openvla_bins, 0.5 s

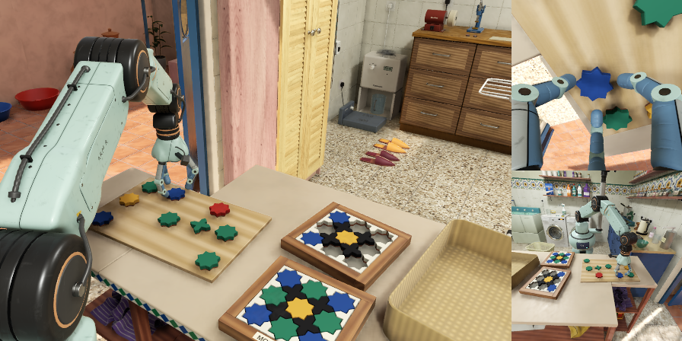R -226 41 1166, 0 88 48, -100 4 -8, 59, tips 0 -38 146, 33 18 147, -32 19 146. Base. Camera 641, 0 -88 -48

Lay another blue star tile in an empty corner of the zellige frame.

128 135 132 128 128 128 107 128 128 128 128 128 128 128 128 128 128 128 128
